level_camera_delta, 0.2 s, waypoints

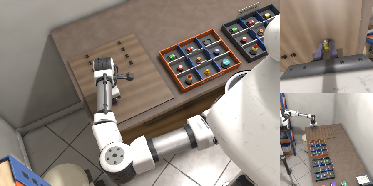R -167 1058 583, 0 100 0, 42 0 -91, 19. Base. Camera 1085, -5 87 50, 100 5 0

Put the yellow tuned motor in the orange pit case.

R505478503500500500481 B500500500
